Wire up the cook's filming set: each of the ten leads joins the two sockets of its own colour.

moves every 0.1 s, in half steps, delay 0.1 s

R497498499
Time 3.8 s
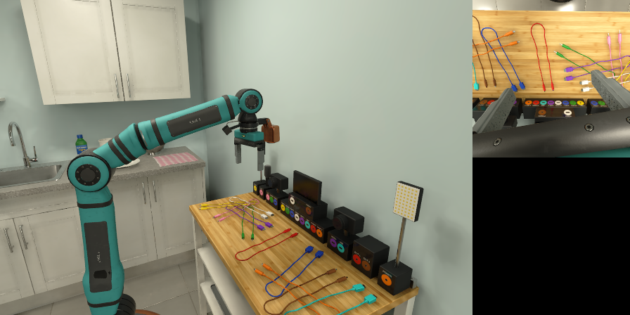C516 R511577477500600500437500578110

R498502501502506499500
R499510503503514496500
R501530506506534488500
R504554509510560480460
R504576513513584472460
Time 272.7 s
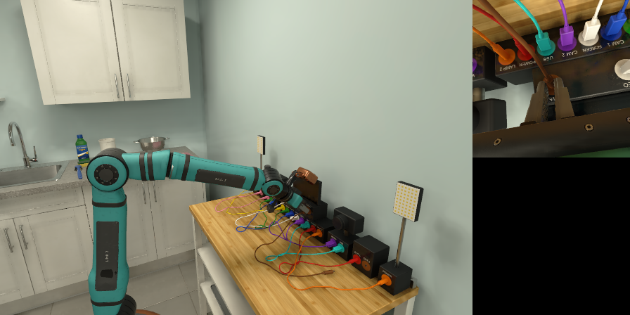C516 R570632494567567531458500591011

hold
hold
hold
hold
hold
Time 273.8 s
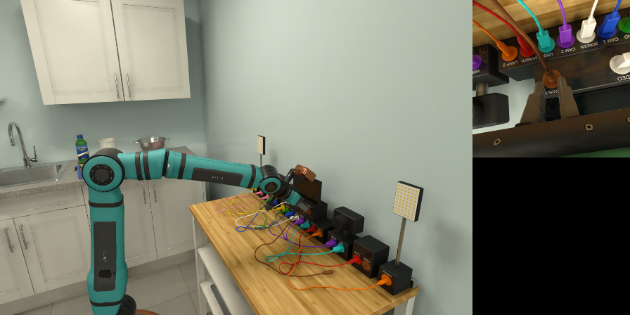C516 R567628493567567531458500591019

R495498416500510500500
R510518378500516500500
R520530348500520500500
R523536331498524501500
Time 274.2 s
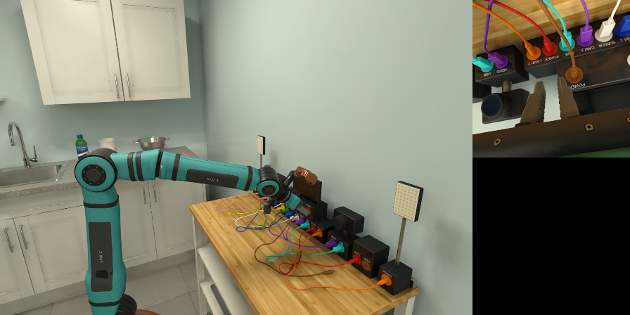C516 R566628479568567528463500593019

R524542324498526501500
R523554322498526501500
R523564327498524501500
R520576353500520500500
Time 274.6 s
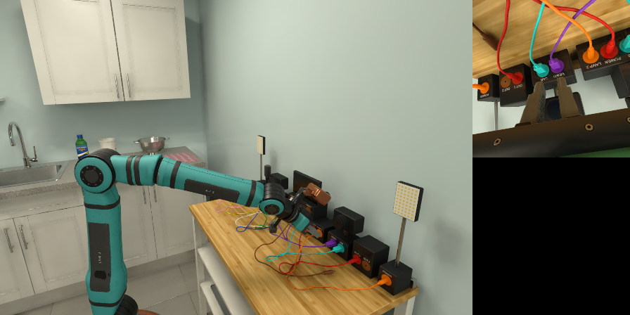C516 R570635451571568518476500597019

R514578387497516499500
R507562432
R501540466497506499500
R499518489
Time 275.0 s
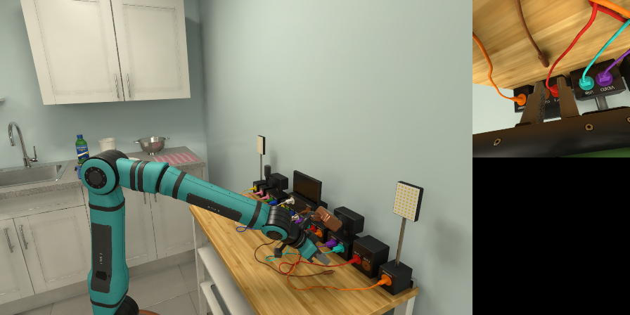C516 R572647433573568512483500599019

hold
hold
hold
hold
R493506499500498500503
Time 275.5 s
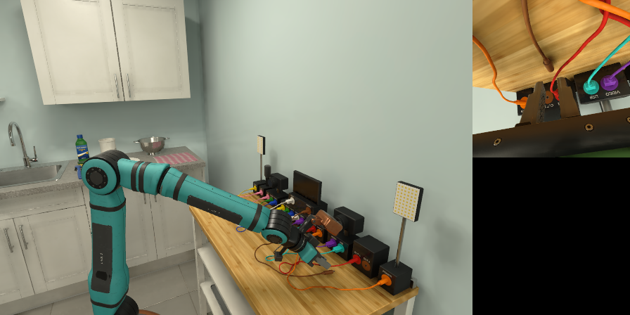C516 R572649432573568511484501599019

R490516498503496501500
R490528498
R494532501501496502500
R498530501
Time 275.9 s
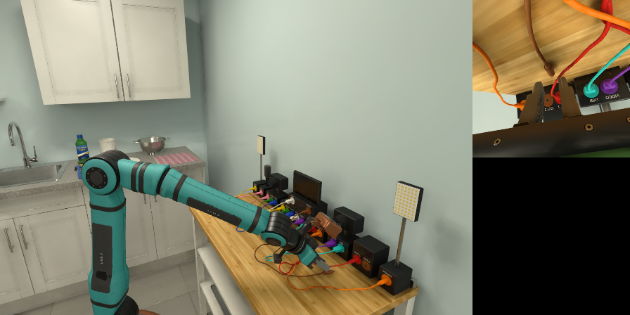C516 R571651432572568513483500598022

R501524502
R501516502
R501510502
R505504502
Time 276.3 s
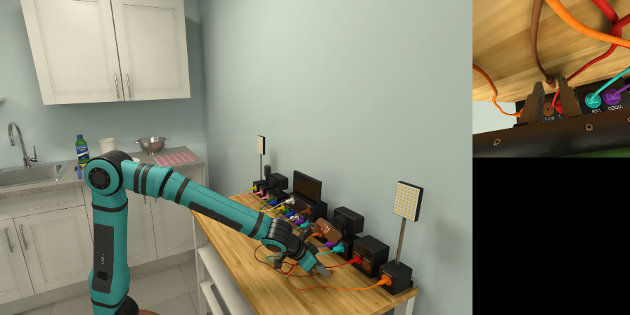C516 R571656432572568513482500598022

R512500503
R512498503
R510496502
R505496502
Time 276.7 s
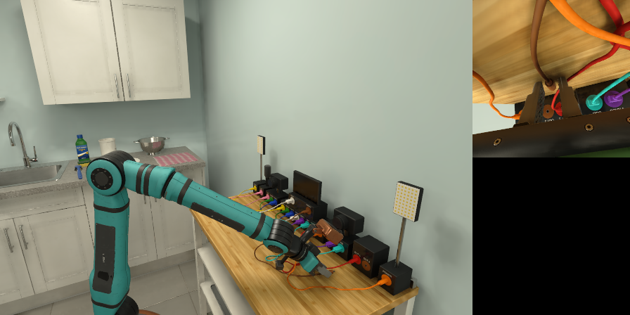C516 R573657433572569514482500598022

hold
hold
R498496501500500500478
hold
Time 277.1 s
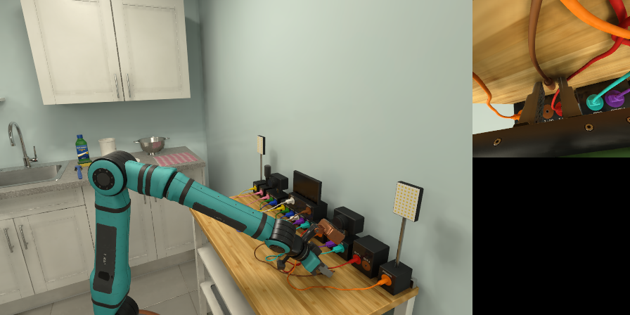C516 R574657433572569514482500598022

hold
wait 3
R488496497
R478494495
R465494492
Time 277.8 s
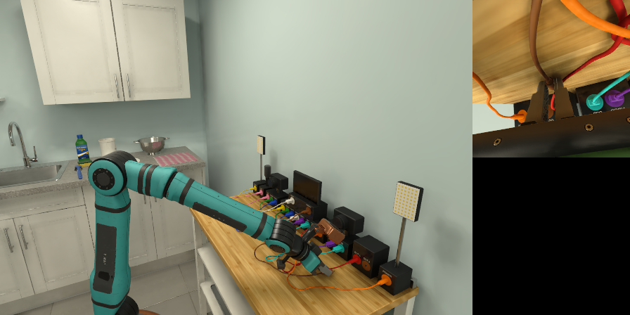C516 R574657433571569514482500598010

R461488492
R465468492
R476442496
R485416496
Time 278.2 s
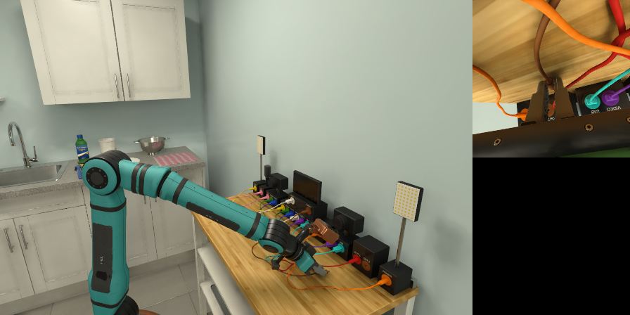C516 R569655432572568514482500598010

R493408495500496500500
R503444479500480500500
R521490461500464500500
R561520451500458500500
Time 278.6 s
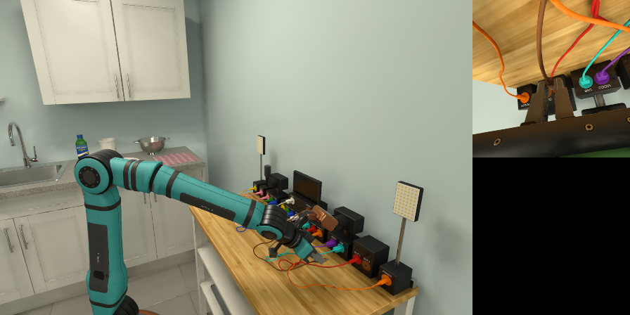C516 R567643431571569515479500598010

R595518452499462498500
R617496475499476498500
R620480500
R600490518
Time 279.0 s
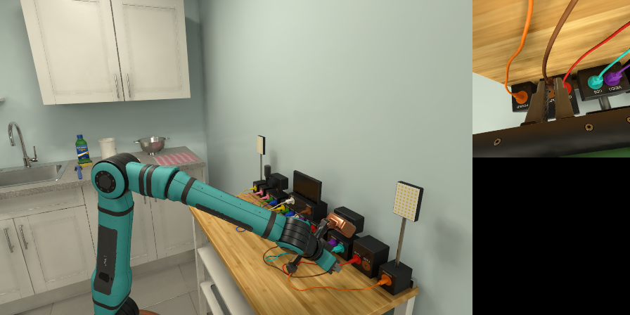C516 R580645423566569530459500591010

R575514526
R547528519
R527524514
R510512506
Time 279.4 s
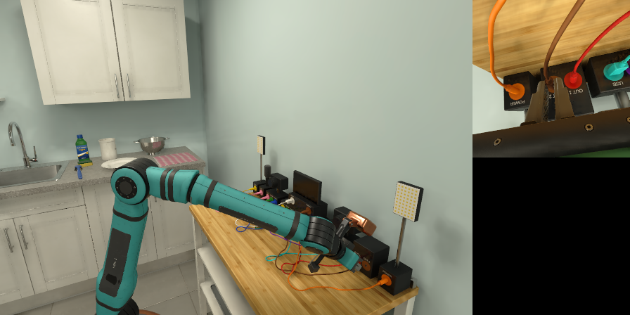C516 R594647426566569530458500591010

hold
hold
hold
hold
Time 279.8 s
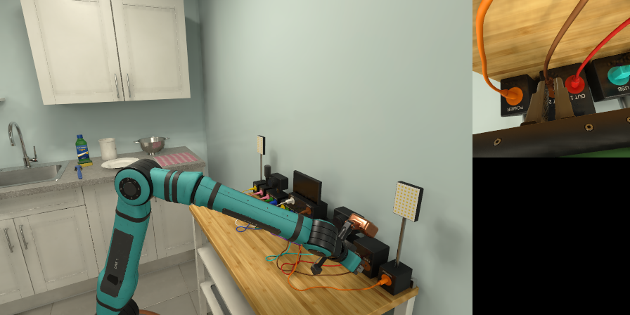C516 R596648427566569530458501591010

R503498501501500502500
R508498503
R512498507
R515496508
R516494510
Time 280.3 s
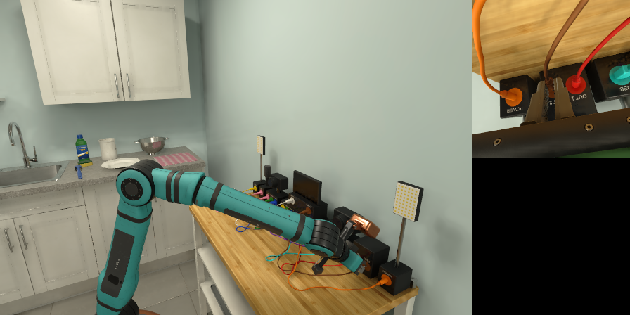C516 R597649427565569531458500591010

R516494510
R519496511
R519496511
R518496509
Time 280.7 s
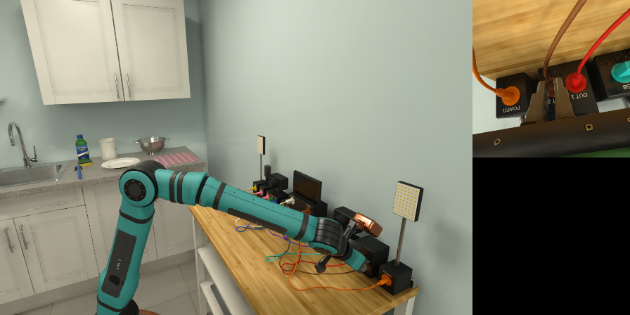C516 R599649428565570531458500591010

hold
hold
hold
R504496503
R496496500
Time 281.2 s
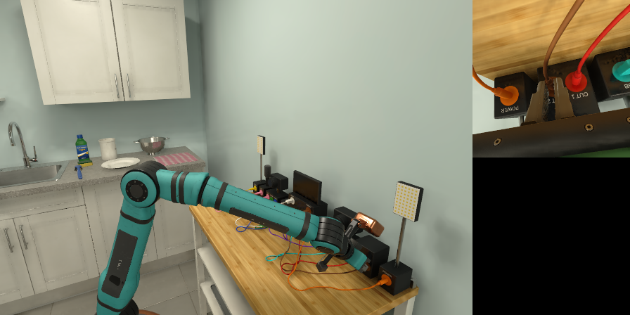C516 R600649429564570531458499591010

R495496498
hold
hold
R496496500
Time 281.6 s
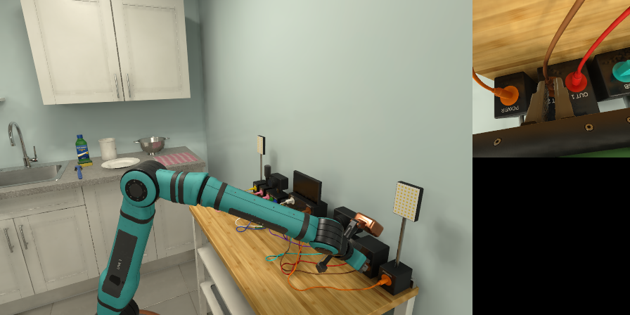C516 R600649429565569531458500591010

hold
R495496498
R493494499
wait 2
R495496498500500500510
R495496498500500500509
